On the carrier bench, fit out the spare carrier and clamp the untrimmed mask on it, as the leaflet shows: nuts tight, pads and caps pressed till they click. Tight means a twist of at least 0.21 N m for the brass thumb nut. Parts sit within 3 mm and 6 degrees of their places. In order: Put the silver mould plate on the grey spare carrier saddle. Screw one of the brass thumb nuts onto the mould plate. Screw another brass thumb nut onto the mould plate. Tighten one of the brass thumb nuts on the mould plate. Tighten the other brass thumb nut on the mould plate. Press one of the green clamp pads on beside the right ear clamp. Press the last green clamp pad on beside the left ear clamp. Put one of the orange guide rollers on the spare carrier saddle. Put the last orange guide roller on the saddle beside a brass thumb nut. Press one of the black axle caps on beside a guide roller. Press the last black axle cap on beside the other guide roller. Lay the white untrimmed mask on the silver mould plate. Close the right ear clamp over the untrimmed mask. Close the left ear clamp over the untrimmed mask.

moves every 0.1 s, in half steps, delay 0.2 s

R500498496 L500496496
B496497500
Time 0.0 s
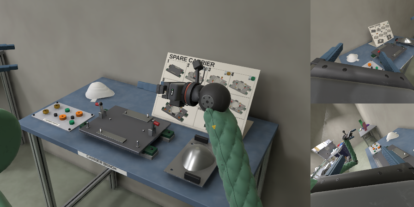C529 R492600468420507560558535574110e564702374 L358602539591507541535539415110e290715479

B486488500
B474478500
B466471500
B463470500
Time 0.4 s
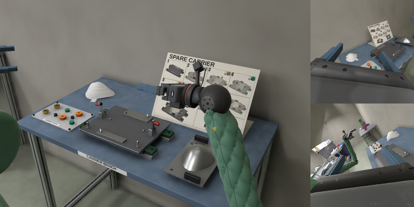C529 R492601465420508559558535574110e564702371 L359603536591507541535538415110e290715476

B467472500
B476480500
hold
hold
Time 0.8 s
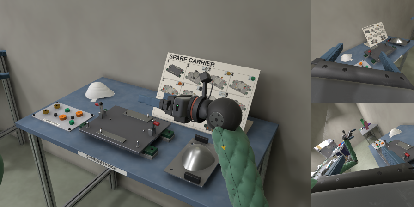C529 R494600444420507560558534574110e565702353 L360601515591507541535539415110e292715458

hold
hold
hold
hold
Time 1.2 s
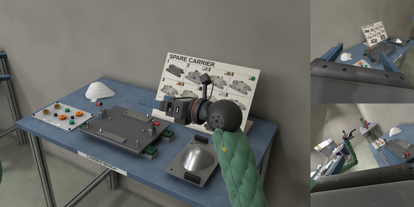C529 R494601445420507559558535574110e565702350 L360603516591507541536538415110e292716454

hold
hold
R502502498498502500462 L512502497496498503462
R504504497496506498500 L527504493491496509500
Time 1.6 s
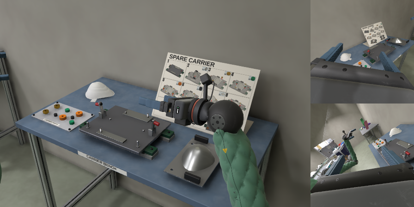C529 R494600443420507560558535574110e566702350 L361602514591507541535539415110e292715454

R509508495493508495500 L546508490486492516500
R513512496491510495500 L560514489481490520500
R514516498489512495500 L570520490477488521500
R516522500485516492500 L576522491475486525500
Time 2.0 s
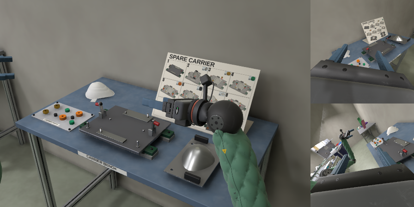C529 R496603443423512563562537569072e568700346 L369604513588520544536534413072e286708455

R516522500485516492500 L574520489475486525500
R516524498483518492500 L574520487475486525500
R518524498483518492500 L574522487475488525500e451366522
R518522498485518492500 L570520486477488525500e451350518
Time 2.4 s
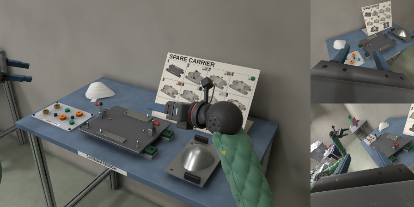C529 R499608444432523569572540557072e574695341 L385609512577543547540524412072e274687459

R514518498489514493500 L554514488481490520500
R508512497491510495500 L535508492486492512500
R506508497492506497500 L527506493489496509500e508450519
R506506497494506497500 L527506495489496509500e526478531
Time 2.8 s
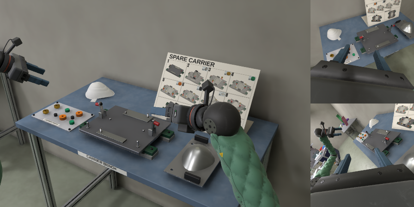C529 R502612444440532573579541546072e577691337 L396613511567559545543519412072e267665461

R508508497494506497500 L529506493491496509500e538488537
R508510497493508495500 L531506492489494511500
R510510497493510495500 L536508488488494513500
R510512497491510495500 L542510489486494514500
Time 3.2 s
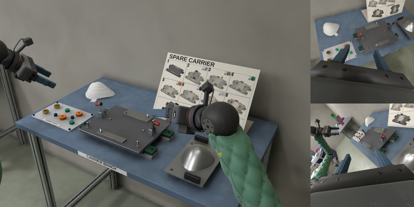C529 R503614444444537574581542541072e578689336 L401615510562566543545515412072e270656465

R512514497489512495500 L550512490484492516500
R515518496487514494500 L560514489479488520500
R517522496485516492500 L568516486477488523500e626500572
R519524494485516492500 L573516483475488525500e611474562
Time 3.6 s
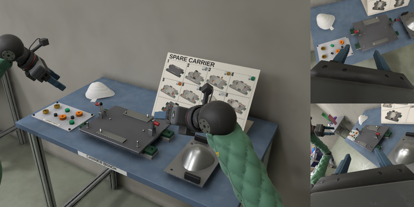C529 R506618445453546575586541529072e581684333 L412619509550579537550509414072e292659481

R517524494485518492500 L571516483475486525500e587448547
R517522494483518492500 L571516481475486525500e582438540
R517520494483518490500 L571514483475488525500e582440536
R519526496483516490500 L571518483475488525500e583442530
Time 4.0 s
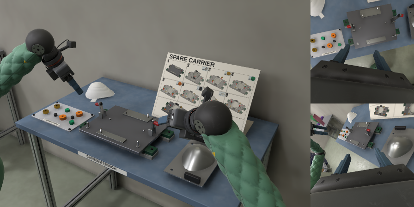C529 R509623444464555575591539515072e583681332 L425622506533590526556504417072e307653490

R519524496483518492500e503480504 L578516485479486520500e577438526
R519520494483518492500e503490504 L593516485491488509500e566430518
R517526494483518492500e503488510 L602522486500490500500e559434511
R519518496485518492500 L606516487505490495500e563442512
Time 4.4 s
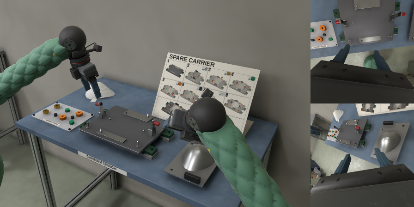C529 R513630444478568570594533497072e584675332 L444628503516598514564500423072e326636497

R517522494483518490500 L609518485505490495500e581466514
R517522492483516492500 L606520487505490495500e591494515
R517522494483516492500 L608520489507490495500e597506514
R517522494485518492500 L608520489507490495500e599506510
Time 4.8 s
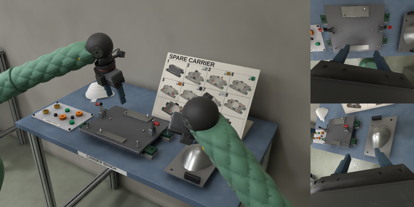C529 R517634443491576564595526482072e585669333 L466632501517597517569501428072e341627499

R515522494485518492500e503480506 L608520487505492495500
R515522494483518492500e508462501 L606518487505492495500
R513520494483516490500e510448497 L606518487505490495500
R513520494483516490500e511442495 L606518487507490493500
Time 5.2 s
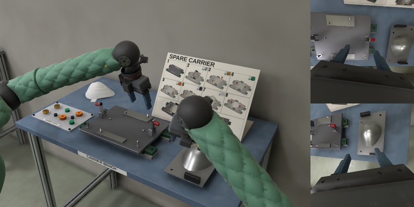C529 R520639443501583556593519469072e586666334 L486636500518596521573501432072e356626501

R513522494483518492500e511442493 L606518487507490493500
R511522493483518492500e508444497 L606520489505490495500
R511524493485518492500e506448497 L610520489505490495500
R511528493487516492500e505450495 L608520489505490495500
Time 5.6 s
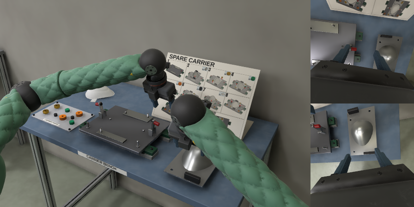C529 R524645442515589543589507455072e589651333 L511641497519594527579501439072e381626499

R511534495489512495500e502470496 L602524488507490495500
R508544497e501498492 L598534490507490495500
R506554499 L586554492505490495500
R504548499 L561566495
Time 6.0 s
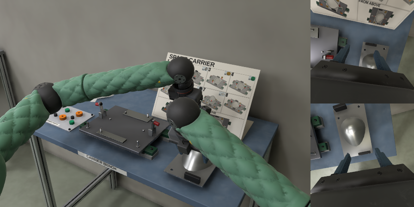C529 R526651441522591535585500447072e590643331 L530646495520593531583501444072e396626496

R498540500 L531570498
R494526499 L510554499
R494514499 L500532500
R498504498 L498512498
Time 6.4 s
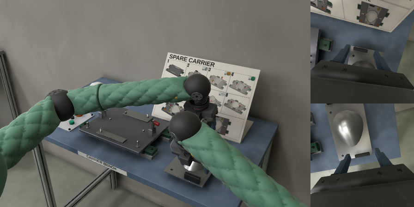C529 R527662441521591535585500447072e590648329 L542661495520592533585500447072e407633493

L498502498
hold
hold
hold
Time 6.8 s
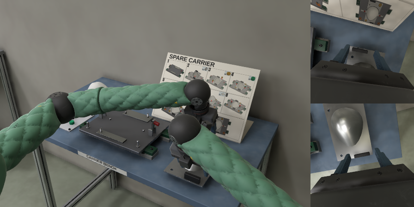C529 R527663440522591535585500447072e590649328 L542663494520592533585500447072e407634493

hold
R494494499 L494494499
R492492499
R494494499
L496496498
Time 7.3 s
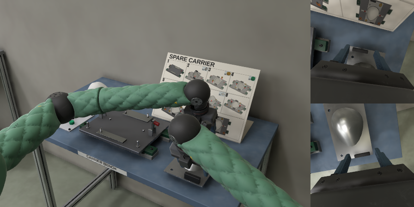C529 R527663441521591535585500447072e590648328 L541663494520592533585500447072e407634493

hold
hold
R496506500 L496506500
R494514499 L496516500
R494524499 L494524499
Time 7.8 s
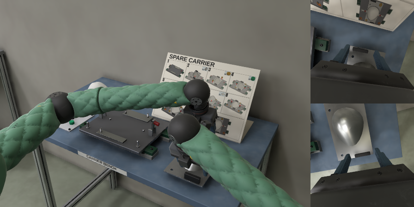C529 R527663441521591535585500447072e590649328 L541663494520592533585500447072e407634493

R496526500 L494526499
R496528500 L494528499
R494524499 L496524500
R494518499 L496516500
